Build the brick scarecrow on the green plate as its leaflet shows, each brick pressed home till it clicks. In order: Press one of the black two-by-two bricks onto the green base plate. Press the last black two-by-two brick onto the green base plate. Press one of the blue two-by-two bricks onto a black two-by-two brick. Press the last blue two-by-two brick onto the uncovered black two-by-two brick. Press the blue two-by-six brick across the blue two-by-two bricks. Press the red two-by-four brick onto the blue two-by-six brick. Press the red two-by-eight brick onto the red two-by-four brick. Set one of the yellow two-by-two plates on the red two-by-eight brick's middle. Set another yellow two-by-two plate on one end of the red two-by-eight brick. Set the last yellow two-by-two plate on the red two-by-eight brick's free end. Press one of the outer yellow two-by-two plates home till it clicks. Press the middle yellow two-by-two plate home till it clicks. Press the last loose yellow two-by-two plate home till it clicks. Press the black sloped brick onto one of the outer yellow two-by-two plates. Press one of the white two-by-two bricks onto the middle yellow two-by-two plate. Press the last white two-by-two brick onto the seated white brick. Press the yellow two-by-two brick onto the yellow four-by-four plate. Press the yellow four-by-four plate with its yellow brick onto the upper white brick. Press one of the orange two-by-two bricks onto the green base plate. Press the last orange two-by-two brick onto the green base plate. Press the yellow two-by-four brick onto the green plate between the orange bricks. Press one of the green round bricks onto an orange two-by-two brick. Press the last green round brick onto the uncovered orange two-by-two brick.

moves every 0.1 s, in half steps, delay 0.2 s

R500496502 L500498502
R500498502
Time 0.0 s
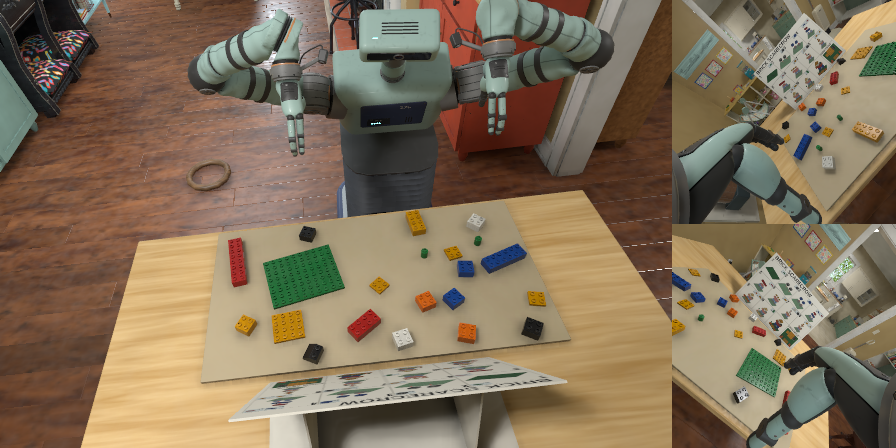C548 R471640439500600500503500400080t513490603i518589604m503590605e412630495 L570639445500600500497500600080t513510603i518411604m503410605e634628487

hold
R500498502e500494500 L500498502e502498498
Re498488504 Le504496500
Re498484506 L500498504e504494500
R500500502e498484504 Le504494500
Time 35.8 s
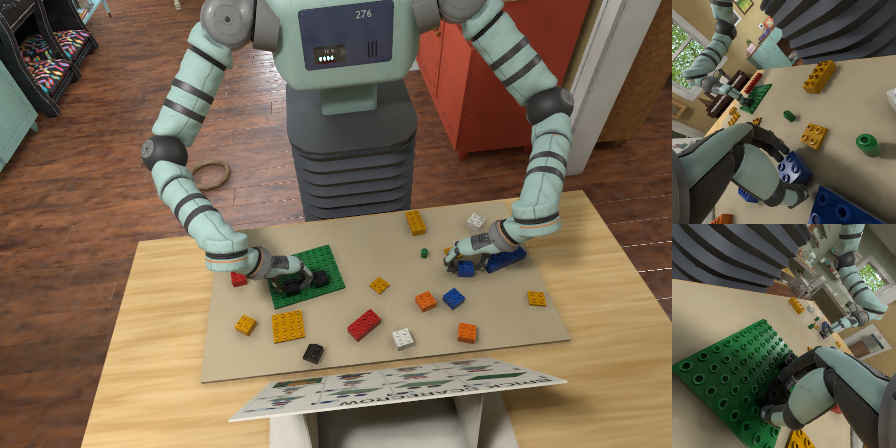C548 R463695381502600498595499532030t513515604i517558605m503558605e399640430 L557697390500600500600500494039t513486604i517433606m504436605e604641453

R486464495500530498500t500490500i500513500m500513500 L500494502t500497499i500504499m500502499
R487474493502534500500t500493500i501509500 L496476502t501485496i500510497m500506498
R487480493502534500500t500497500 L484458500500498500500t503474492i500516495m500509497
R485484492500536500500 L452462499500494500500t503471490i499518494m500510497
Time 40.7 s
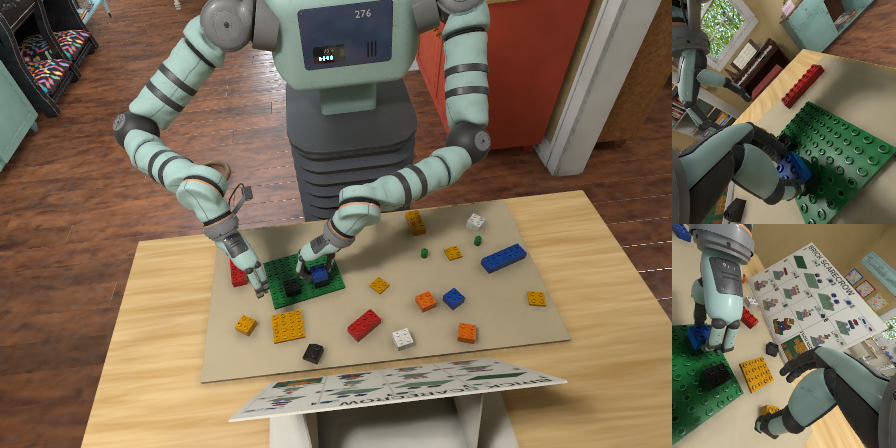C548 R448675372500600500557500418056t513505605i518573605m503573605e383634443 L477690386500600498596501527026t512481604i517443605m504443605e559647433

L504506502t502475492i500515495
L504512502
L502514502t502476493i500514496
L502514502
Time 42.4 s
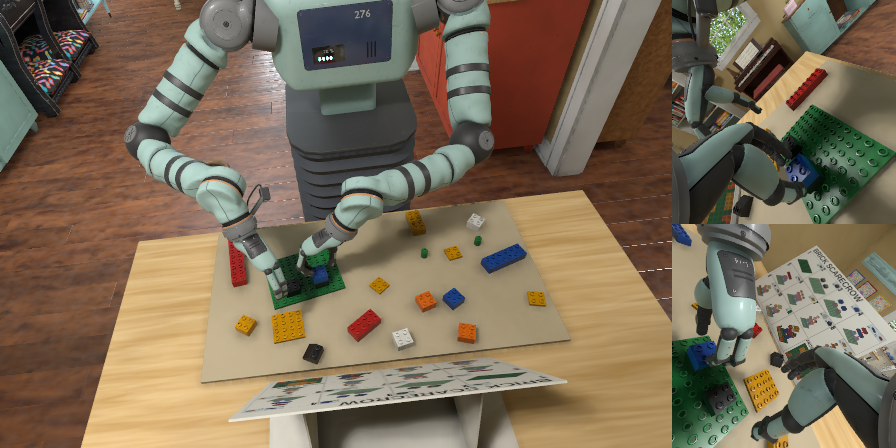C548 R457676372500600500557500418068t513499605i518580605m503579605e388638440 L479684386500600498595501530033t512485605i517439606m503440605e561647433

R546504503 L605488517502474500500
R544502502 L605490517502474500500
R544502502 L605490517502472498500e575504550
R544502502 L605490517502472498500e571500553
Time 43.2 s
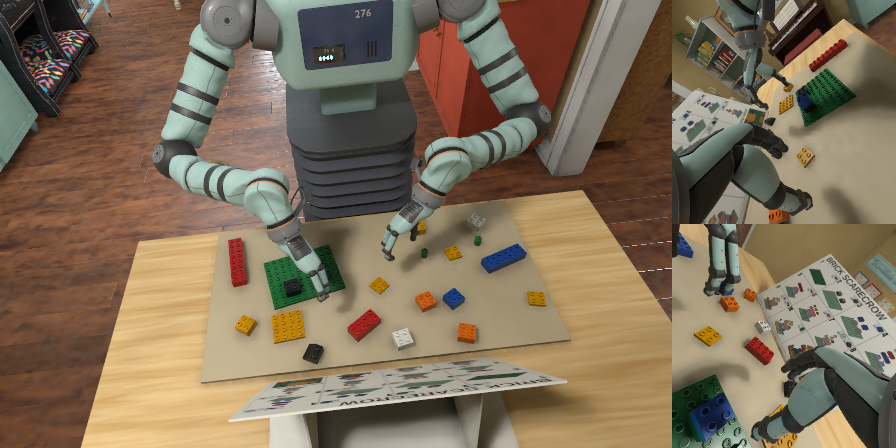C548 R478679372500600500557500418068t513499605i518580605m503579605e403645433 L524678392499600498576502565056t512496605i517427606m503427605e595649453

R604510500 L605488515502472500500e556474560
R604510502 L603490516500474500500e554472562
R602510502 L603490516500474498500e548468559
R600510500 L603488516502472498500e542464559
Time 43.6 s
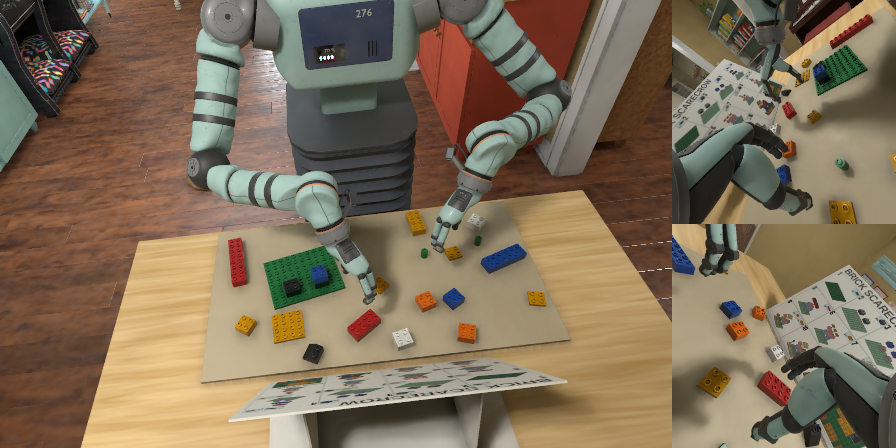C548 R498682371500600501557501418068t513499605i518580605m503579605e421649427 L545676395499600499563501578056t512496605i517427606m503427605e609644466

R602510500 L601486516502472500500e538462558
R602510502 L597488514500474498500e533464554
R600510502 L587492513500478498500e524468545
R596510502 L561500510500484498500
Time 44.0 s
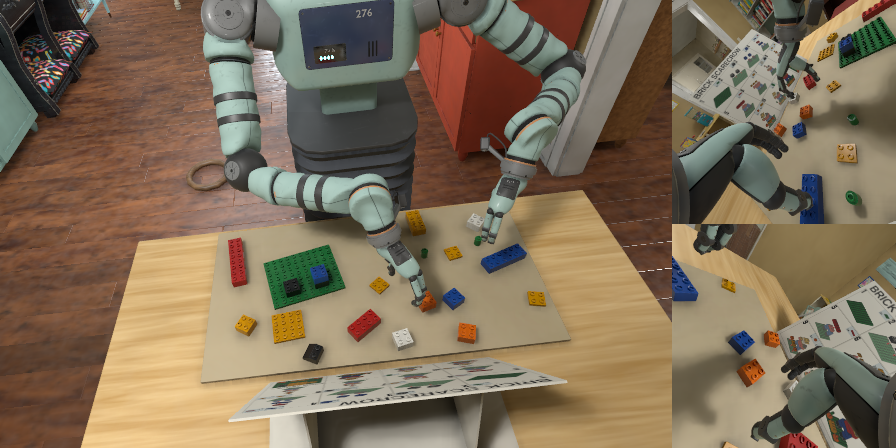C548 R524685371499600501557501418068t513499605i518580605m503579605e442648423 L571674399499600500543501590056t512496605i517427606m503427605e619636480

R586510501e582454486 L533508507500490498500
R558512500e556454482 L512506503
R530512499e533468487
R512506501e517484494 L496496502
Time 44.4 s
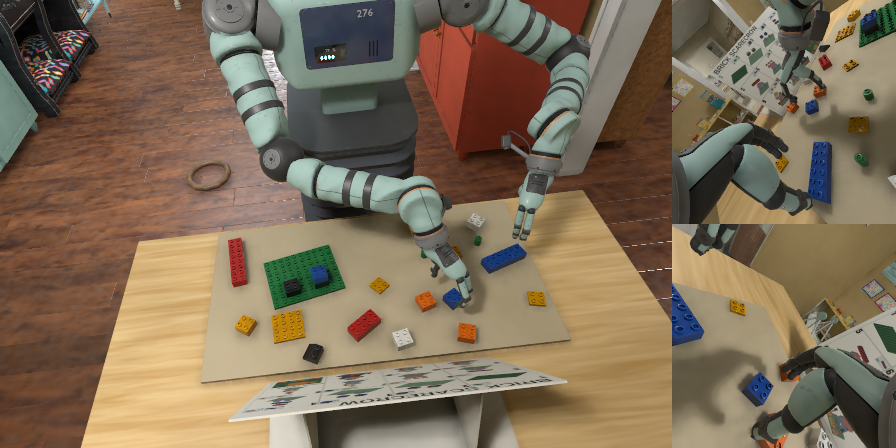C548 R545688372499600500557501418068t513499605i518580605m503579605e462640421 L583675400500600500533500594056t512496605i517427606m503427605e622631488

hold
hold
hold
R498498500
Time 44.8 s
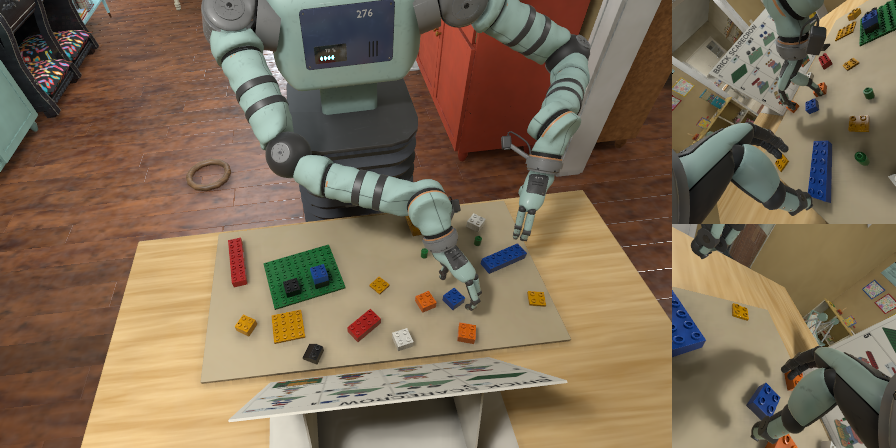C548 R548690371500600500557500418068t513499605i518580605m503579605e466636419 L583675400500600500533500594056t512496605i517427606m503427605e622632489

hold
L496496500
L494496499
hold
hold
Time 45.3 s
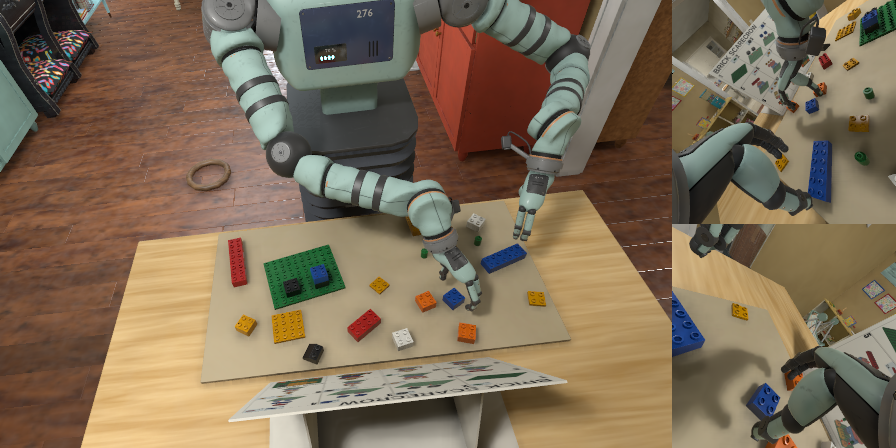C548 R548690371500600500557500418068t513499605i518580605m503579605e466636419 L583675400500600500533500594056t512496605i517427606m503427605e622632488

hold
R496514504t500506500i500494500m500494500e502496498
R494532501t500511500i500489500m500488500e502492496
R494528499t500512500i500488500m500488500e504492496
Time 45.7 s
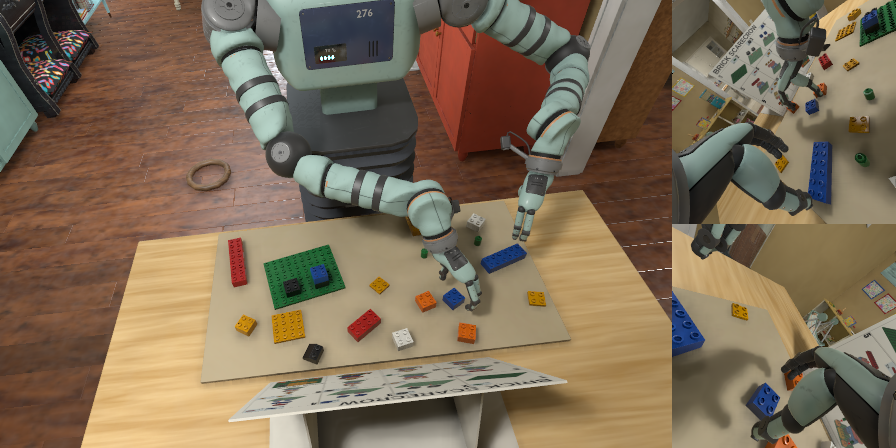C548 R548691371500600500557500418068t513499605i518579605m503579605e466636419 L583675400500600500534500594056t512496605i517427606m503427605e622632488

R496516502t500511500i500488500m500488500e506494499
Rt500511500i500488500m500488500e504494498
Rt500510500i500488500m500489500
Rt500510500i500495500m500495500
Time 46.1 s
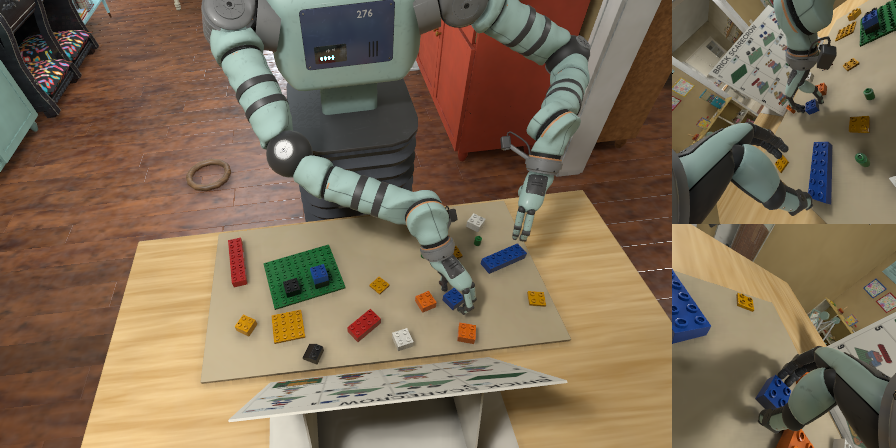C548 R547697371500600500557500418039t513512605i518564605m503564605e467635418 L583675400500600500534500594056t512496605i517427606m503427605e622632488

R498494502t500499500i500499500m500501500
R496474502t500510498i499493498m500497499
R490454503t501521493i499485495m500493497e476488479
R463446506500504500500t503528489i499481493m500490496e448494475
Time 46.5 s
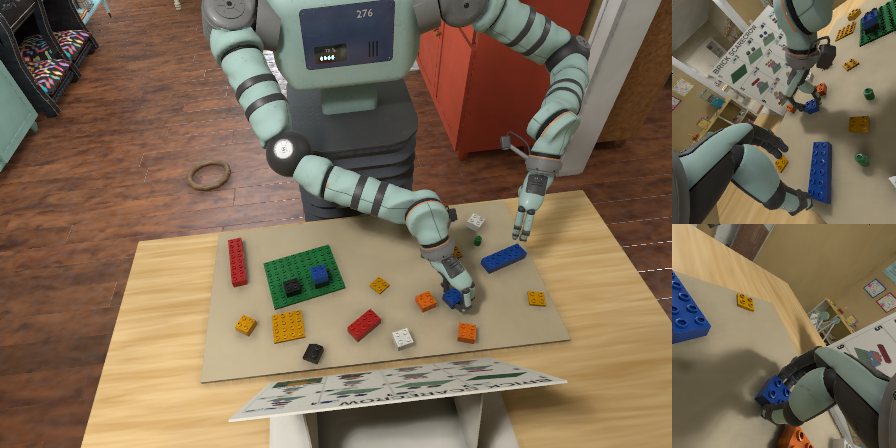C548 R547696371500600500557500418029t513517605i518559606m503559605e467635418 L583675400500600500534500594056t512496605i517427606m503427605e622632488

R433448509500508500500t503527490e424506478
R410468511500510500500t503529490i499480493m501489497
R398488512502510500500
R394494511502508500500e406528513
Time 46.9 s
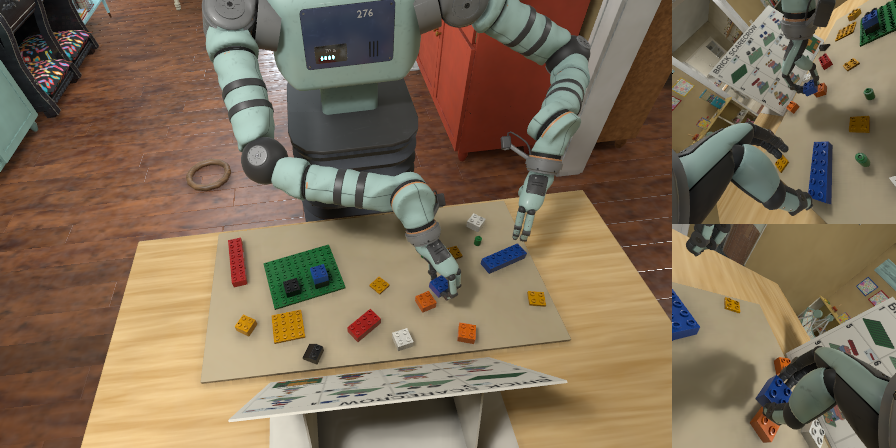C548 R540686372500600499554500416026t513519604i517557605m503557605e455634413 L583675400500600500534500594056t512496605i517427606m503427605e622632488

R395492509500508500500t503528491i500481494
R395490507500508502500t503526492i500483495m500491497
R395488507502506502500t502524493i500484495
R395486507502506500500t502523493i500485495m500492497
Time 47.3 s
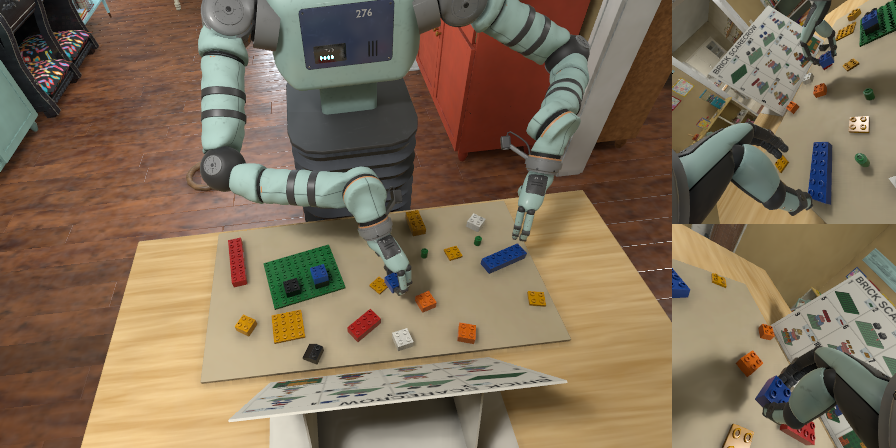C548 R514684374501600499548499412026t513518604i517557605m504557605e433640416 L583675400500600500534500594056t512496605i517427606m503427605e622632488

R393484509502508500500t502521494e407484521
R392484511502510502500t501520495i500486496m500493498e409478525
R394486511500510502500i500487496e412478531
R396486516500512500500t501520495
